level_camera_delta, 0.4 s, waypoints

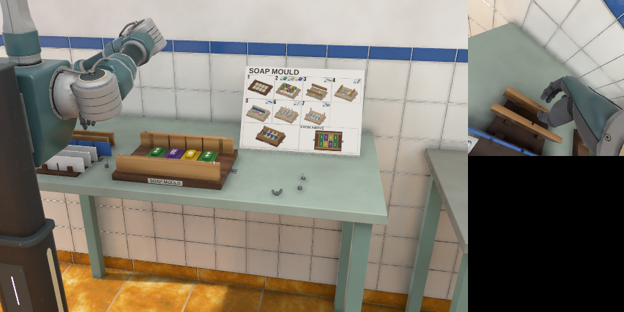R -530 582 1562, -1 100 -1, 21 1 98, 24, tips 15 27 125, 23 66 125, 6 67 125, -10 40 66, -21 39 60. Base. Camera 669, 0 42 91, 100 1 0

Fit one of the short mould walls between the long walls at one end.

R502532500500500499499t500500500i500500500m500500500r500500500l500500500 B500500500
